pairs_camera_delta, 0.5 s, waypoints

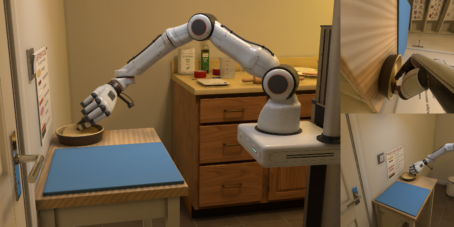R -351 45 1543, -79 61 -7, 26 23 -94, 8, tips 21 45 177, 22 88 178, 9 62 106, -14 57 94, -30 55 84. Base. Camera 451, -1 -97 -23

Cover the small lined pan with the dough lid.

position x=+3 y=-24 z=-11 rotation rx=-6.1 ry=+0.2 rz=-1.6 grip=+1 thumb thumb_x=+0 thumb_y=+0 thumb_z=+0 index index_x=+0 index_y=+0 index_z=+0 middle middle_x=-1 middle_y=+0 middle_z=+0 ring ring_x=+0 ring_y=+0 ring_z=+0 little little_x=+0 little_y=+0 little_z=+0 | base forward=+0 left=+0 turn_left=+0.0
